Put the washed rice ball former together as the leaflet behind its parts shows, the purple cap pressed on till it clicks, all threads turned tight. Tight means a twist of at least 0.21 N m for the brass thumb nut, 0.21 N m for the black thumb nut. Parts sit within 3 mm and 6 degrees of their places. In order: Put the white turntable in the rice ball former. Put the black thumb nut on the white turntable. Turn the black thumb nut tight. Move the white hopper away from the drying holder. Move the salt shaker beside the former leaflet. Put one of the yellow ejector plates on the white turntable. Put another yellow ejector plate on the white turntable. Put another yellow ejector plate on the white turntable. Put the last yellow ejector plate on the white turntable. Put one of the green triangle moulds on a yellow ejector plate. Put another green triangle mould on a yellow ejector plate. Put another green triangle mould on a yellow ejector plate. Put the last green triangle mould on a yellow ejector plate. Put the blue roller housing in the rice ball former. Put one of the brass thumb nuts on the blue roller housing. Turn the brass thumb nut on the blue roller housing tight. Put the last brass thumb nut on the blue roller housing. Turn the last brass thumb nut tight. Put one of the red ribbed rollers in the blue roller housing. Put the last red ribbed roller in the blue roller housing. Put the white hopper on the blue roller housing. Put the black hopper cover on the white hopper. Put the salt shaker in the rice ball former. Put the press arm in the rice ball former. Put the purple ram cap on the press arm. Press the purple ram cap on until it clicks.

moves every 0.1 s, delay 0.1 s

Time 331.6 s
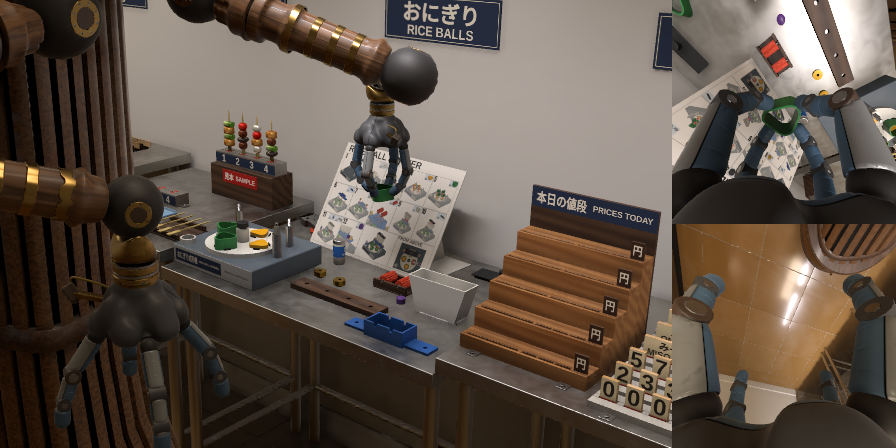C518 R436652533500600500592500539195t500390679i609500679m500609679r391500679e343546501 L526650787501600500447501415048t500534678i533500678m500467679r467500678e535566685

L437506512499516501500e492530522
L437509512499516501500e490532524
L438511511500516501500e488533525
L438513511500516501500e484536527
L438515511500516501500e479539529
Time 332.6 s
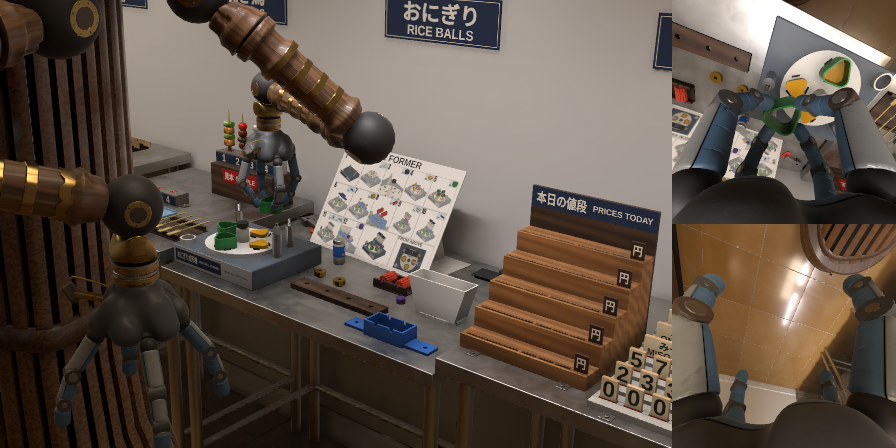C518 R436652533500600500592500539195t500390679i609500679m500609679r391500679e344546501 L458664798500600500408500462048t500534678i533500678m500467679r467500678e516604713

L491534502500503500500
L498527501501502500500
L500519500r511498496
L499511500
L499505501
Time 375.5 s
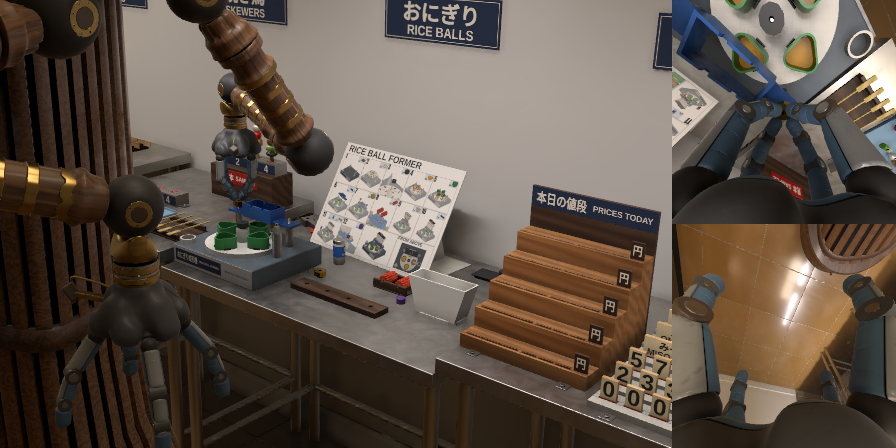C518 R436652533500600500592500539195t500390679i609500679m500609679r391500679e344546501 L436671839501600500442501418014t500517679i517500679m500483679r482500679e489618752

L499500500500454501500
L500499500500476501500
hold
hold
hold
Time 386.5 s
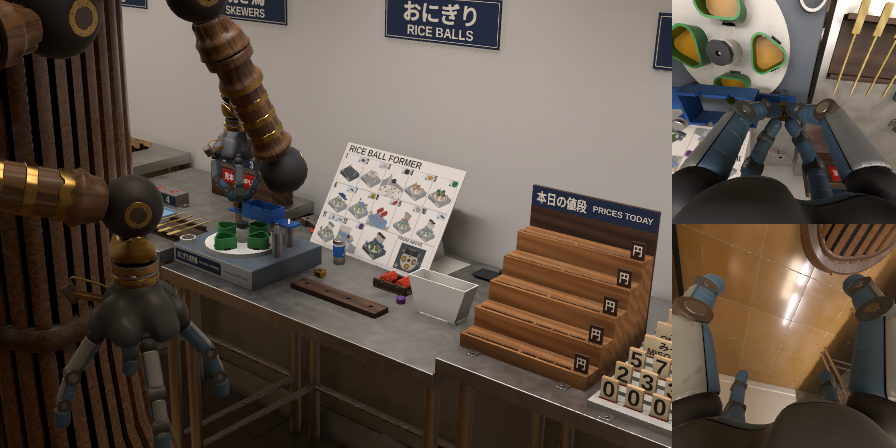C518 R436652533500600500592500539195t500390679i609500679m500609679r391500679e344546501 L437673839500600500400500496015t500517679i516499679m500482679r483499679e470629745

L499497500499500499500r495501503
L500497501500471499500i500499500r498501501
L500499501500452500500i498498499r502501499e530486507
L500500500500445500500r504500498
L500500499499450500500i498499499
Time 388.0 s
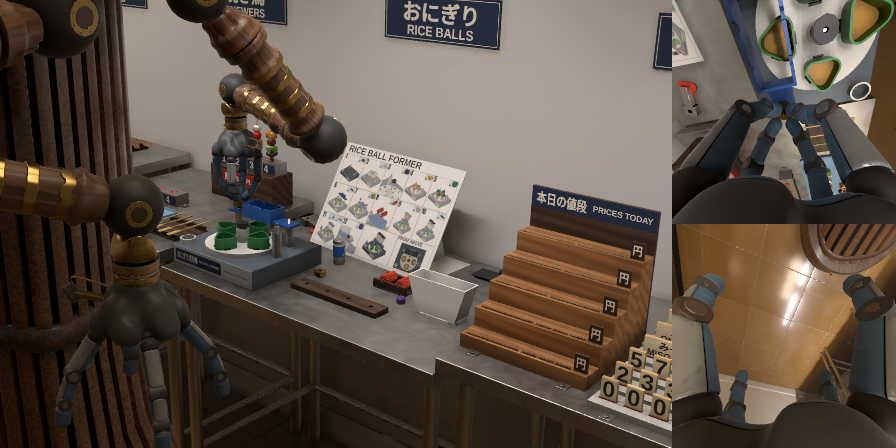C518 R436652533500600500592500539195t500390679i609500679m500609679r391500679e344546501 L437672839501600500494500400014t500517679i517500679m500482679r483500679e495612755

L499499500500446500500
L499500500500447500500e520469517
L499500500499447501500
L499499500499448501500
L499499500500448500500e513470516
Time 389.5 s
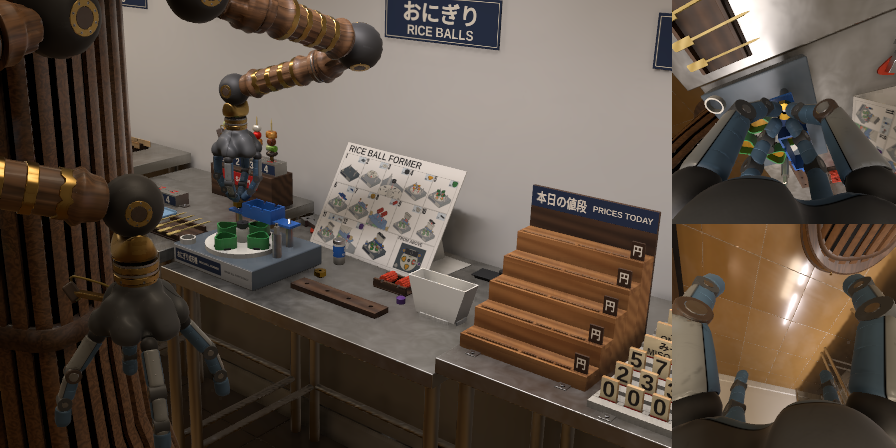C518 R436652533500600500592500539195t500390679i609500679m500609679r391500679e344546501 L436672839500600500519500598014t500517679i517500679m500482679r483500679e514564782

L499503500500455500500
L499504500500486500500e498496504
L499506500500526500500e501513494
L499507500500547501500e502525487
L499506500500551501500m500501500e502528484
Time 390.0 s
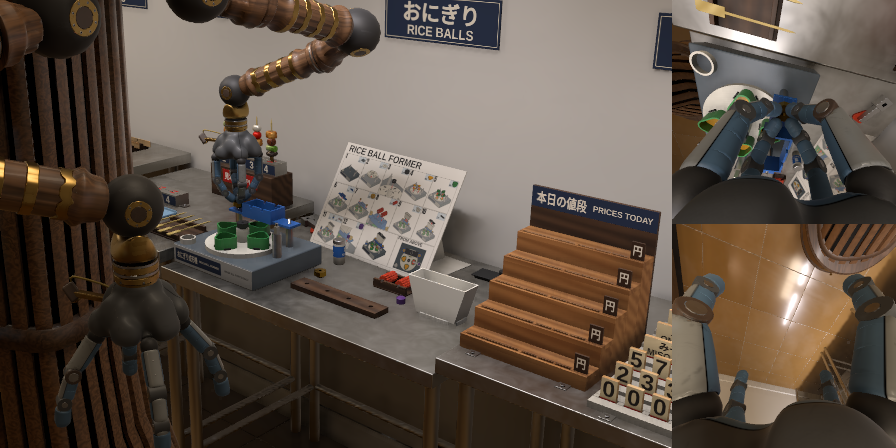C518 R436652533500600500592500539195t500390679i609500679m500609679r391500679e344546501 L437673839501600500480500598015t500517679i518500679m500482679r485500678e513559785

L498506500500552500500r497500502e500529484
L498506500500552500500i498500499e499530484
L498506500500552500500e498530484
L499506500500552500500r496499503e497530483
L499506500500551500500e495531482
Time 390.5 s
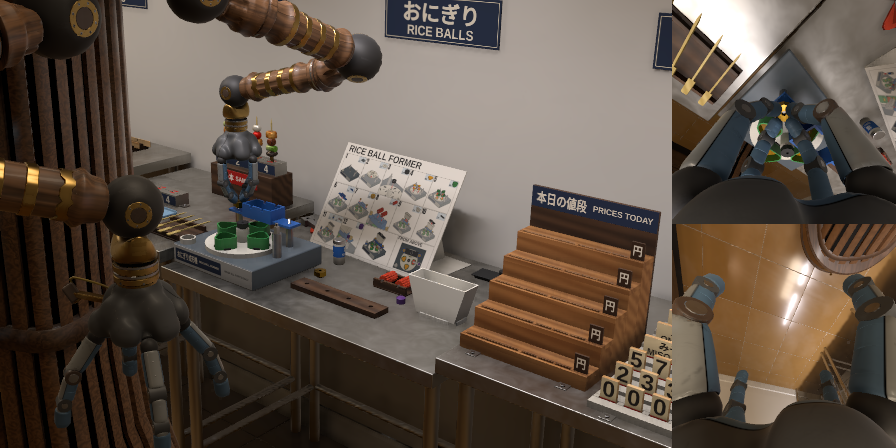C518 R436652533500600500592500539195t500390679i609500679m500609679r391500679e344546501 L437673839500600500570500571014t500517679i518500679m500483679r485501677e514573777

L499506500500552500500r496498503e493532481
L499506500500554500500i497500499r495498503e492532481
L499506500500554500500r495498504e490533481
L499506500500554500500r494497504e487534480
L499506500500554499500i497500498e484534481
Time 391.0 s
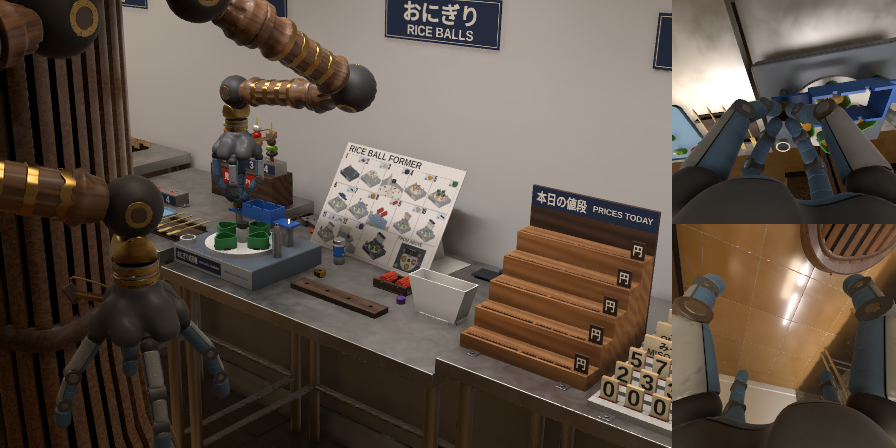C518 R436652533500600500592500539195t500390679i609500679m500609679r391500679e344546501 L436673839500600500598500480014t500517679i518500679m500483679r485501678e510589768

L499507500500554499500i496500498r493497504e482533481
L499507500500554499500i496500498r492497504e480533481
L499507501500555499500e477534481
L499507501500556499500i495500497m500501499r491497504e474534481
L499507500500558500500e470533480
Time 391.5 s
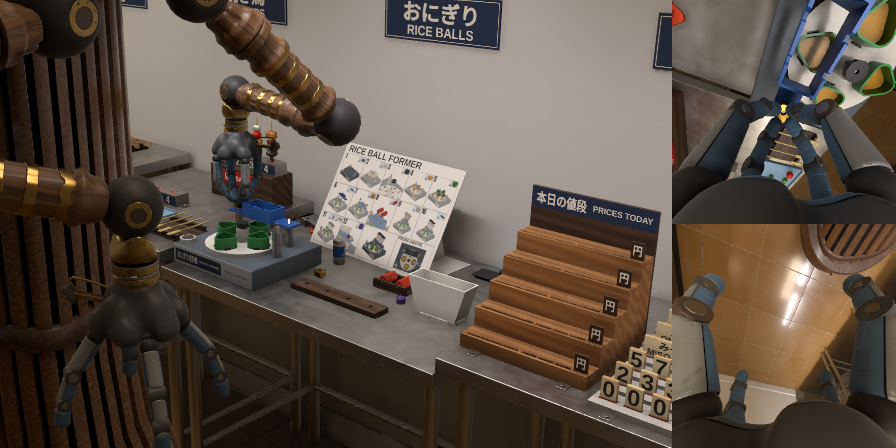C518 R436652533500600500592500539195t500390679i609500679m500609679r391500679e344546501 L436673839500600500534500406015t500517679i519500680m500482679r486500678e500606758

L499507500500559500500i494500497r490497505e467532481
L499506501499559499500e464531483
L499506500499559499500r490498505e462529485
L499506500499559499500m501502499r489498505e461526485
L499506500499559499500i494501497m501503499r489498506e461522487
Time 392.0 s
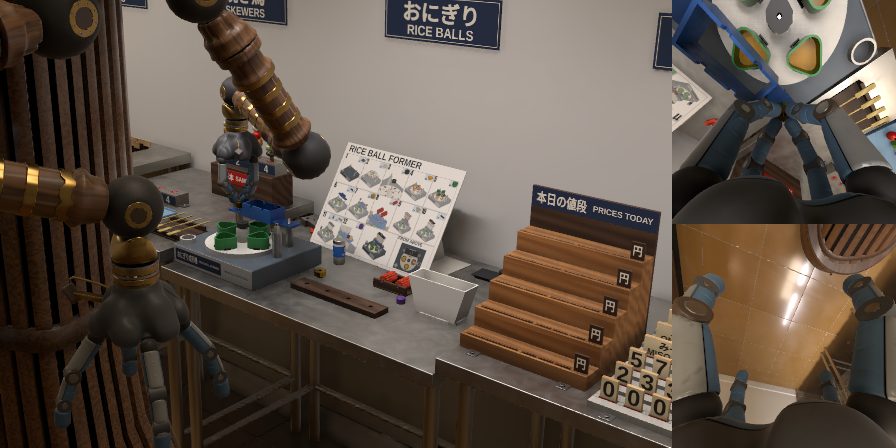C518 R436652533500600500592500539195t500390679i609500679m500609679r391500679e344546501 L436673839499600500431500427015t500517679i518499679m500482679r485500678e483623749

L499506500499559499500r489498506e463519489
L500506500499556499500r489498506e466516491
L500503500499537499500i494502498m501504499r488498506e479509496
L499498500m501504498
L500497501499485499500i499500500r489499505
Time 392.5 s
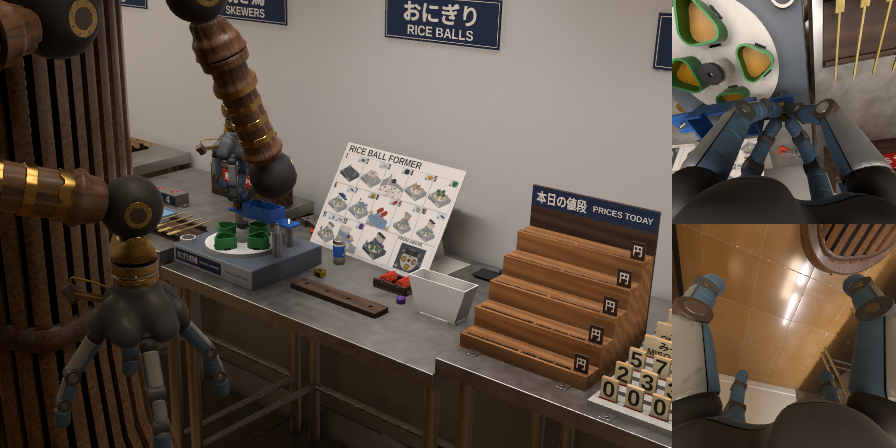C518 R436652533500600500592500539195t500390679i609500679m500609679r391500679e344546501 L436673839499600501401499512015t500517679i517500679m500481680r484499679e466631744

L500499501500460500500i503499501m500502499r497500501e524489506
L501500500500465500500i504499501m500499500r507502496
L501500499499485500500i504500501m500498501r509502495
Li502500501
hold
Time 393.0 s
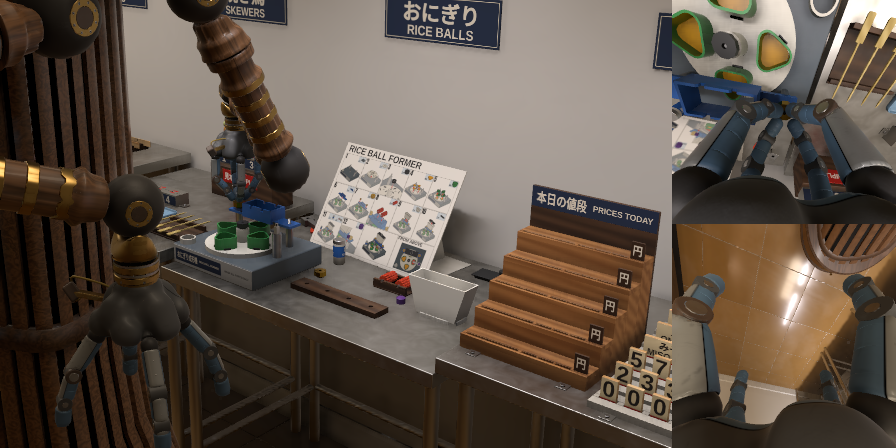C518 R436652533500600500592500539195t500390679i609500679m500609679r391500679e344546501 L436672839500600500403500474013t500517679i516500678m500484678r480500680e473628746

L499500501500500500500
L499500501500483500500
L500500501500459500500e526486507
L500500500500445500500
L500500500500442500500e537475513
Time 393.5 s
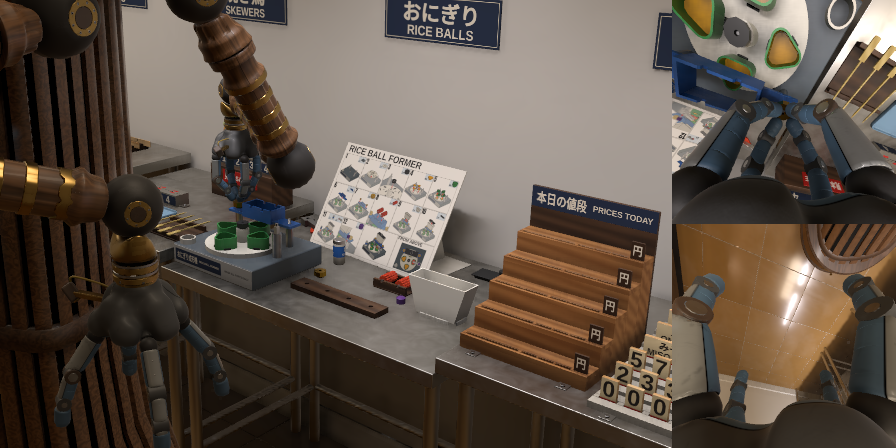C518 R436652533500600500592500539195t500390679i609500679m500609679r391500679e344546501 L436672839500600500416500446013t500517679i517500679m500483679r482500679e478625748

L499500500500442501500
L499500500499442501500e534470516
L499499500499443500500
L499499501500445500500
L499500501500446501500e525469517
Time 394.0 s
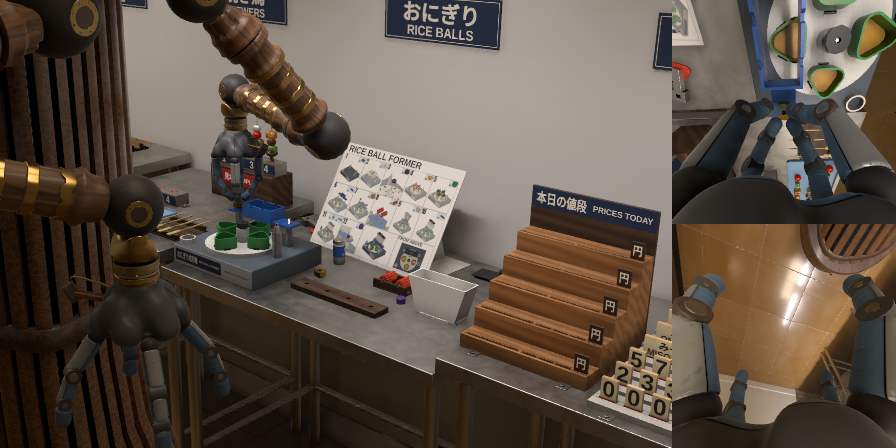C518 R436652533500600500592500539195t500390679i609500679m500609679r391500679e344546501 L437672839501600500512500401013t500517679i517500679m500483679r482500679e497610756

L499500500499447501500
L499499500499447500500
L499499501500448500500e516468517
L499499501500448501500
L500500500500448501500
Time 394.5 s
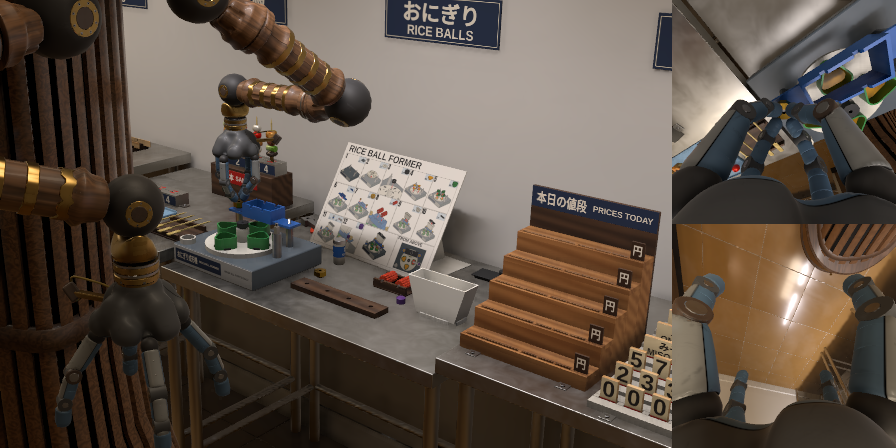C518 R436652533500600500592500539195t500390679i609500679m500609679r391500679e344546501 L436672839501600500591499459013t500517679i517500679m500483679r482500679e509592766

L499500500500448501500e510470516
L499499500500448500500
L499499500500449500500
L499500500499450500500
L500499500500450500500e503473515
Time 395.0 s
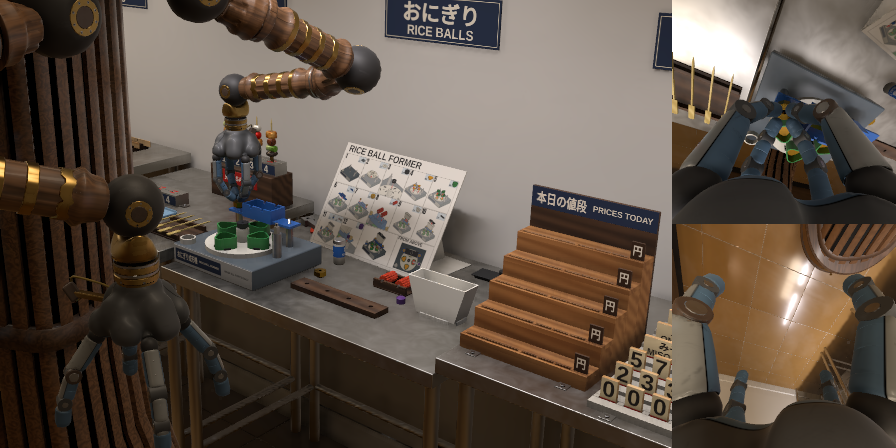C518 R436652533500600500592500539195t500390679i609500679m500609679r391500679e344546501 L436672839500600500583500555013t500517679i517500679m500483679r482500679e513576775

L499499500500450501500
L499499500500450501500
L499500500500450500500e499476514
L499502500500451500500
L499503500499453500500
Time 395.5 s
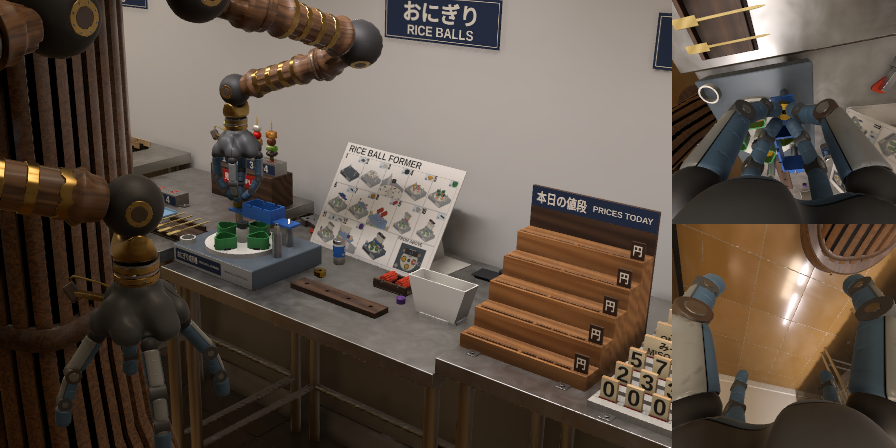C518 R436652533500600500592500539195t500390679i609500679m500609679r391500679e344546501 L437672839500600500501500600013t500517679i517500679m500483679r482500679e514562783

L499504500499482500500e498493505
L499506501500522500500e500513494
L499507500500544500500m499499500e502525487
L499507500500550500500m500499501e502527485
L499507500500551500500r499498501e501528484
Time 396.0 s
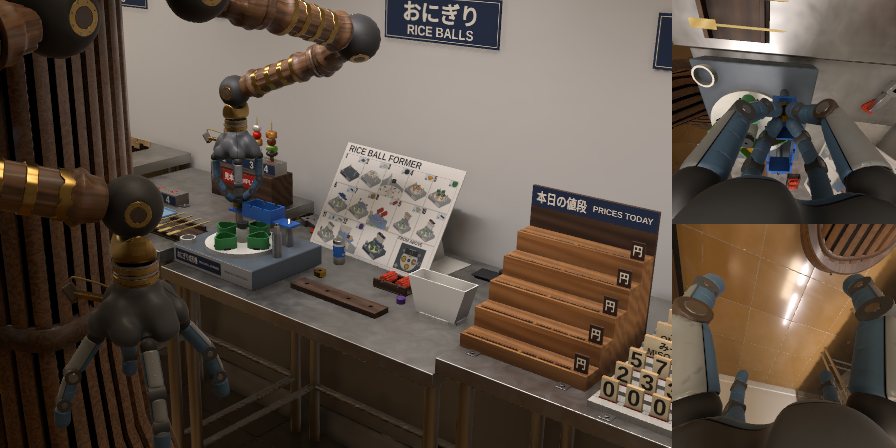C518 R436652533500600500592500539195t500390679i609500679m500609679r391500679e344546501 L437673839500600500496501600013t500517679i517500679m500484678r484502678e513562784

L499507501501552500500r499497502e500529483
L499507501501552500500m500498502e499530482
L499507501500553500500m500497502r498496502e497531482
L499507500500553500500r498496502e495532482
L499507500501552500500e493532481
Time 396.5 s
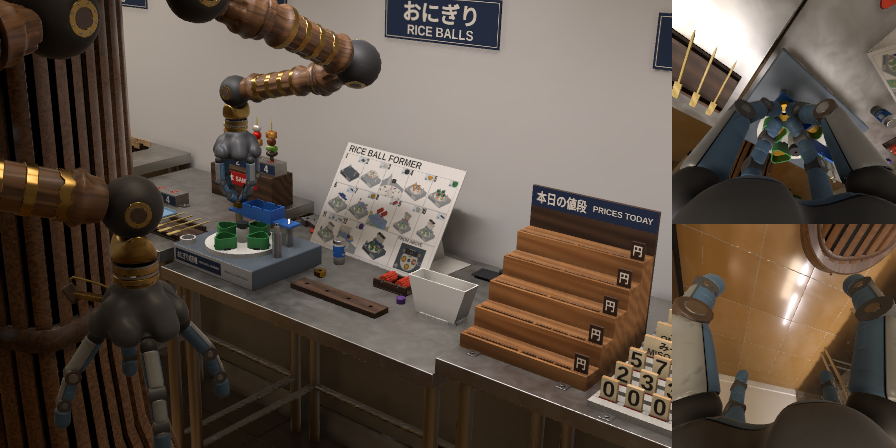C518 R436652533500600500592500539195t500390679i609500679m500609679r391500679e344546501 L436673839500600499581500559012t500517679i518500679m500484678r485502678e513576776

L499507501501552499500r497495502e491533481
L499507501500553499500i498500499m499496502e489533481
L499507500500553500500r496495503e487533481
L499507500500554500500m499496503r496494503e485533480
L499507500500555499500r495494503e482534481
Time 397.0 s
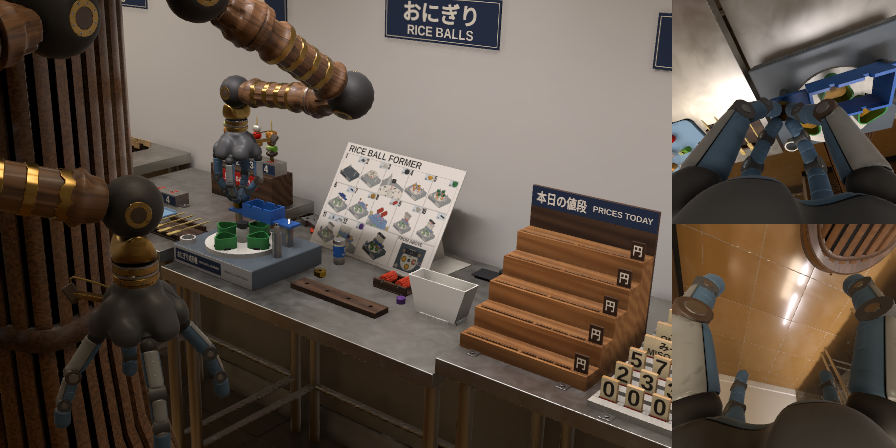C518 R436652533500600500592500539195t500390679i609500679m500609679r391500679e344546501 L436673839499600500594501465013t500517679i518500679m501484678r485501678e509592766

L499507500500555499500i497500499m498496503e479535481
L499508500500555499500i497500498r494494502e476534481
L499508500499555499500e473533482
L499508500499555499500e470532483
L499508500499555499500r494497503e468531483
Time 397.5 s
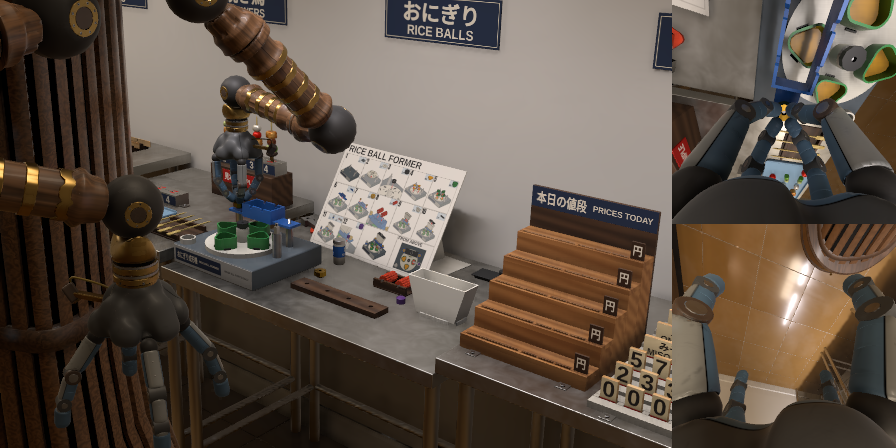C518 R436652533500600500592500539195t500390679i609500679m500609679r391500679e344546501 L436673839499600501518501402013t500517679i518500679m500484679r484498678e498610756

L499508500499556500500i497501499m499495503e466529484
L499508500499556500500r494498503e464527485
L498507500499553499500e465524488
L498503500498534499500m500494503
L499498500499513500500r494499503
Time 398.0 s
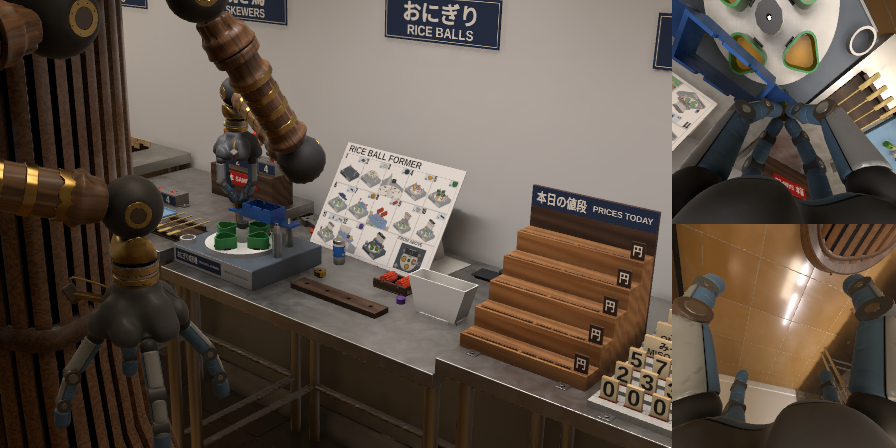C518 R436652533500600500592500539195t500390679i609500679m500609679r391500679e344546501 L437673839500600501425501434013t500517679i517500679m499484679r483498679e480624747

L500498501i501500500r500502500
Lm501500499r504503498
Lm501503498
L500499499i501499501m501504498
hold
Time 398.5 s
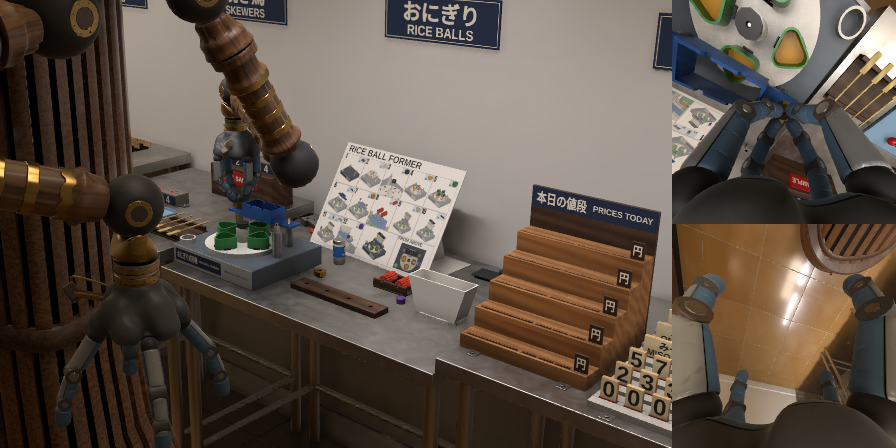C518 R436652533500600500592500539195t500390679i609500679m500609679r391500679e344546501 L436672839500600500418500443017t500517679i516501678m500480680r481499680e478626747

hold
L499500501499477500500
L500500502499455500500e529480512
L501500502500448500500
L500500500500448501500e533474513
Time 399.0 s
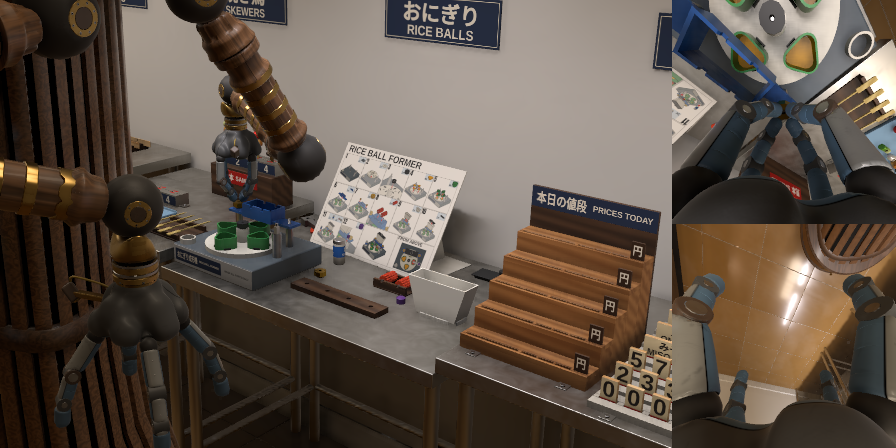C518 R436652533500600500592500539195t500390679i609500679m500609679r391500679e344546501 L436672839500600500442500419014t500517679i517500679m500483679r482500679e484621750

L499500500500448501500
L499500500500448500500
L499500500499448500500e525470517
L499499501499448501500
L499499501500448501500
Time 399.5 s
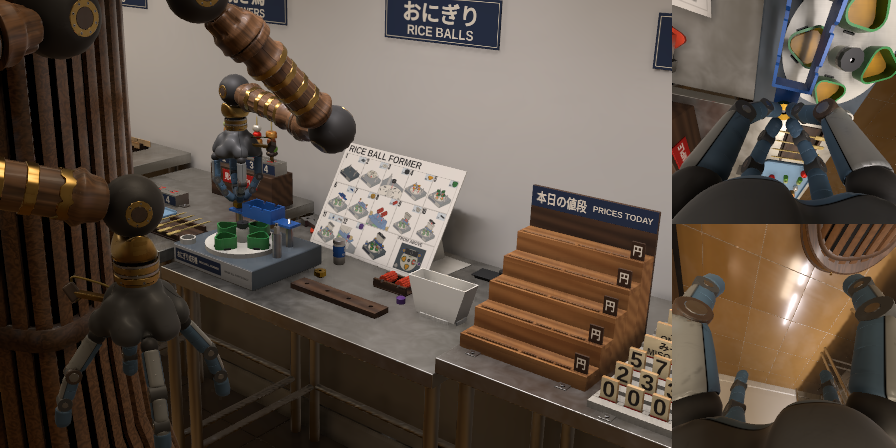C518 R436652533500600500592500539195t500390679i609500679m500609679r391500679e344546501 L437672839501600500538499408014t500517679i517500679m500483679r482500679e500606758

L499500500500448501500e519469516
L499500500500448501500
L500499501500448500500
L499499500500448500500e512470517
L499500500500451501500
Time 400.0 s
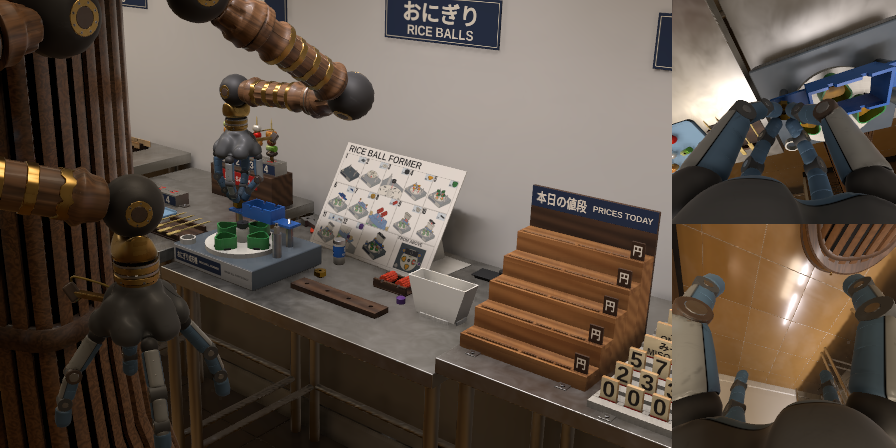C518 R436652533500600500592500539195t500390679i609500679m500609679r391500679e344546501 L437672839500600500597500474014t500517679i517500679m500483679r482500679e510589768

L499502500500470501500
L499504500
L499509500500499500500
L500513500
L500514499r502501499
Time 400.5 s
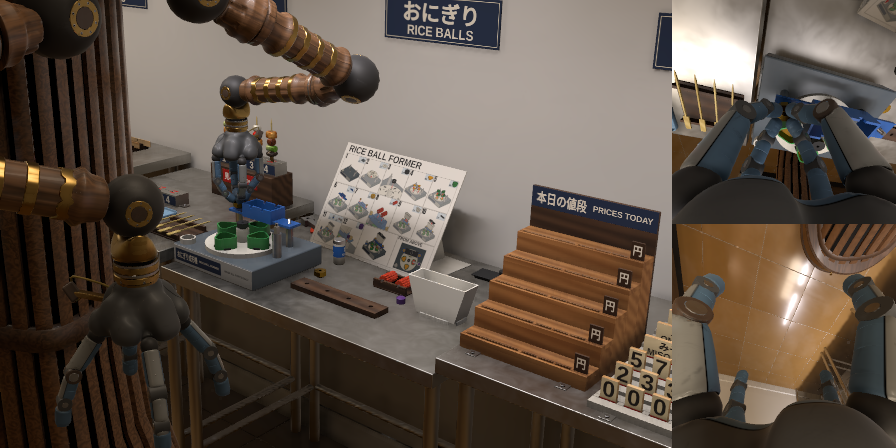C518 R436652533500600500592500539195t500390679i609500679m500609679r391500679e344546501 L436673839500600500595500531014t500517679i516500678m500483679r481499680e512582772

Li502500501m500501499r503501499
hold
Li502500502r503500499
Lr503500499
L500515500r504501499
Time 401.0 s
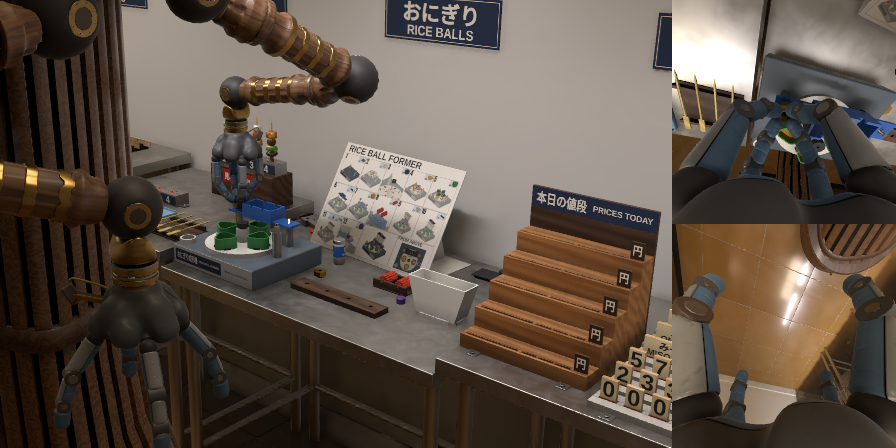C518 R436653533500600500592500539195t500390679i609500679m500609679r391500679e344546501 L436673839500600501595500531014t500517679i517500677m501483679r481500679e512583771

L500517500498503500500i502500503
L500519500498514500500m499501500
L500519500499527499500i502500504r505501499
L500520499499532499500
L500520499498533500500r506500499
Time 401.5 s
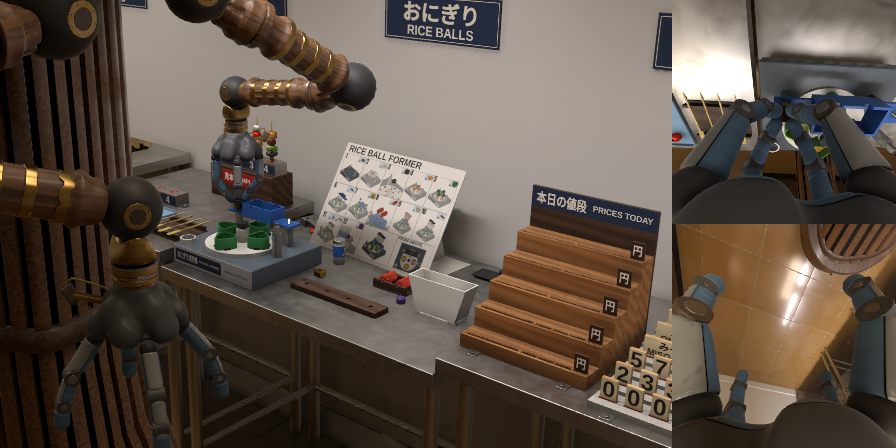C518 R436653533500600500592500539195t500390679i609500679m500609679r391500679e344546501 L436673839500600501600500505014t500517679i516500678m500483679r481500679e511587770

L500520499498533500500i503500504
L500520499498533499500i504500504r507500498
L500521499498533499500
L499520499499534500500i505500504r508500498
L499520499499534500500
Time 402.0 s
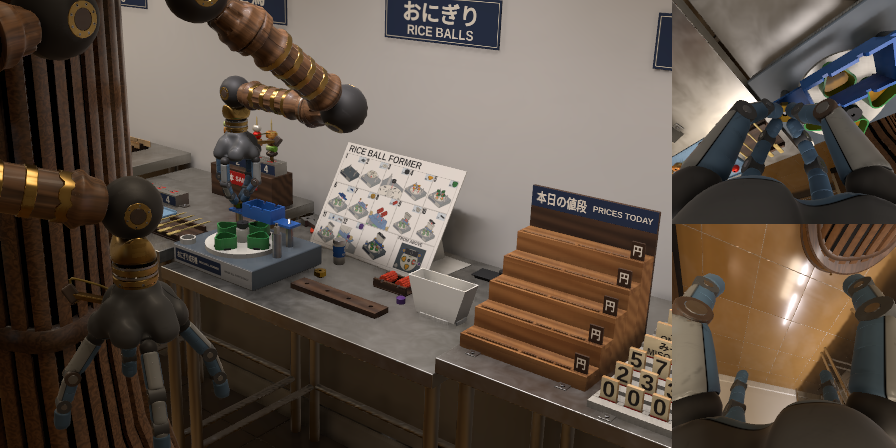C518 R436653533500600500592500539195t500390679i609500679m500609679r391500679e344546501 L437673840500600501584500446014t500517679i515500678m499483679r481500680e506598763

L499520499498533500500m501500500r509500497
L500520500498533500500i507501505r507498497
L501520501499533500500i509501506
L501520501499534499500i511501507m502500500r506495498
L500519500499534499500i512502507m503500500
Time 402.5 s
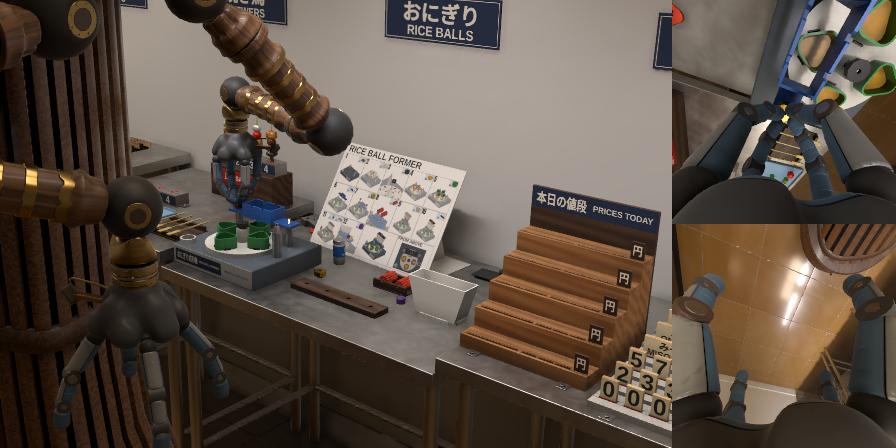C518 R436652533500600500592500539195t500390679i609500679m500609679r391500679e344546501 L436674839499600501537501407013t500516678i511499677m497483679r484505679e498610756

L500519500499533499500t500501501i514502507m505500500
L500520501499533500500i515504508m506500500r505492498
L500520501499534500500t500501501i517505508m507500500r504492498
L500519501499534499500i518506508r504486498
L500519501499534499500i519508509m508501500r504485498
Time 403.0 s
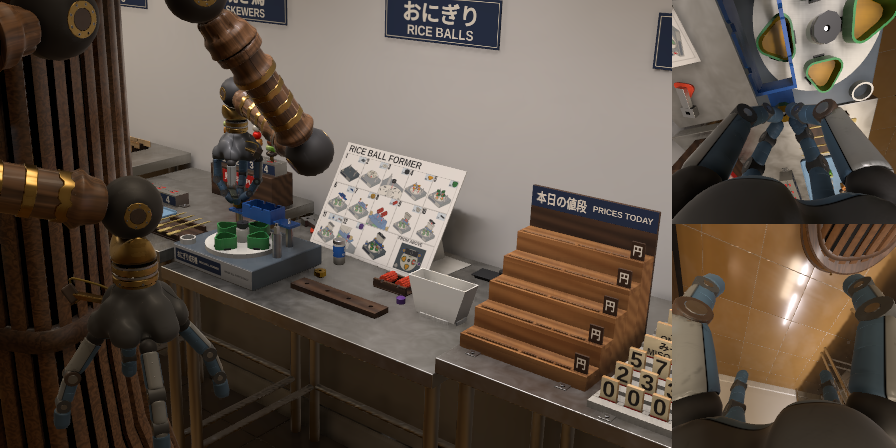C518 R436652533500600500592500539195t500390679i609500679m500609679r391500679e344546501 L436674839500600500477500403015t500516679i511495676m496482679r484508679e487620751

L500519501499534500500t500502501i521508510m509502500r504485498
L500520500499535500500i522509510m509502500
L500520500499535499500i522510510m510502500r504486498
L500520499499534499500i524511510r503488497
L499520499499534500500t500504502i525512510m508500500r503491498
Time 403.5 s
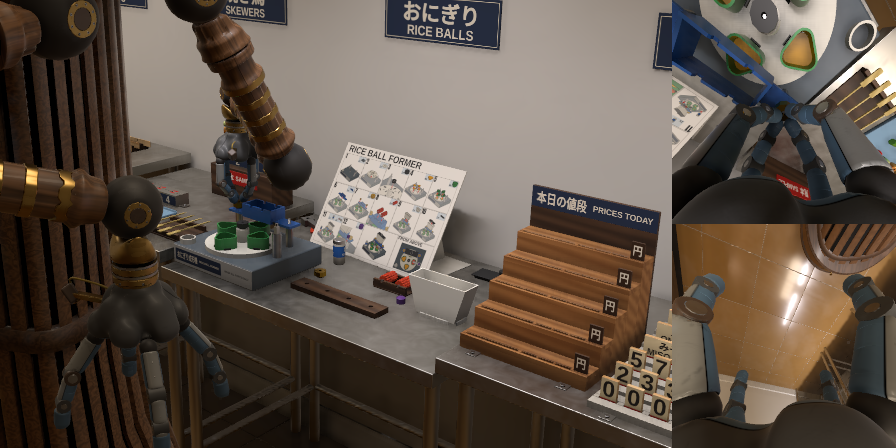C518 R436652533500600500592500539195t500390679i609500679m500609679r391500679e344546501 L437674840500600500424500435012t500516678i512494676m499484679r484498678e475627747

L499520499499534500500i526513511m508500500r503492498
L499520499499534500500i527514511r504495498
L498520500499535499500i528514511m508499501r503500499
L497520501499535499500i529515511m504499501r504502499
L497520502500535499500i531516511m498501499r504503498
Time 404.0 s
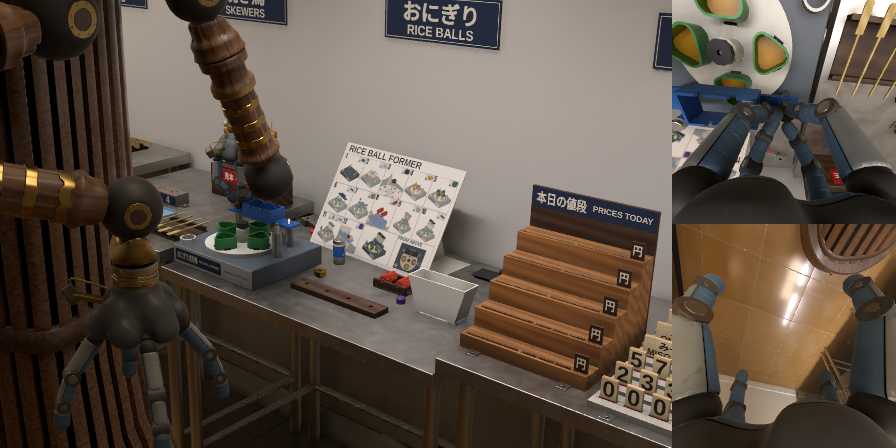C518 R436653532500600500592500539195t500390679i609500679m500609679r391500679e344546501 L437674839499600500400499490016t500517678i512496676m505481680r483492679e464632744

L497521501500535499500t500502502i531517511m496502499r504503498
L497521501500534499500i531518511r504501498
L497521501500534499500t500502502i532519511m497501499r505501498
L498521502499532499500i533520511m498501499r506502498
L498521502499521499500r506502497
